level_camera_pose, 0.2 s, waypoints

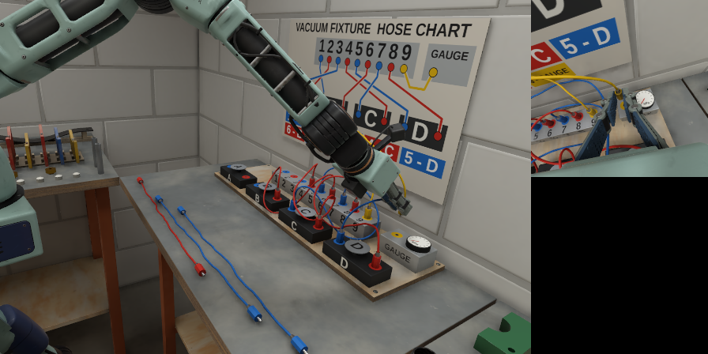R 294 307 683, 66 63 41, 52 1 -85, 14. Base. Camera 1287, 2 36 93, 100 -6 0
R574577421566563541552501415014 B500500500

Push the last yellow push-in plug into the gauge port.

R573582421567561542553500415000
